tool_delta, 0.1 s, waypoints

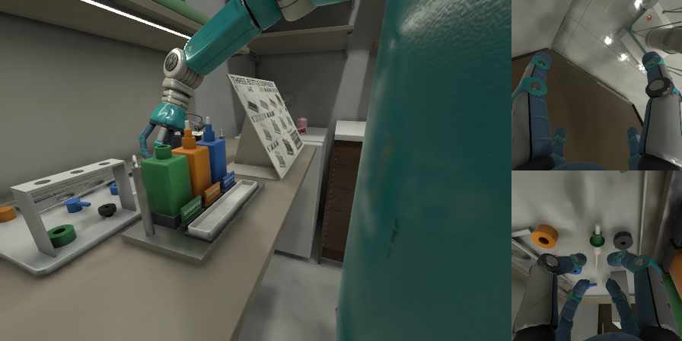R -226 146 469, -28 91 -29, 19 -24 -95, 38, tips 0 -26 123, 26 0 123, 0 26 123, -25 0 123. L -444 -57 -293, 0 100 0, 51 0 86, 126, tips 0 73 123, 73 0 123, 0 -73 123, -73 0 123. Base. Head -60 20. Camera 221, 0 35 94, 100 0 0

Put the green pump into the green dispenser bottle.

R504497507498502506499t500500500i500500499m500500500r500500500 L499500500500500500500 B500500500 E502500
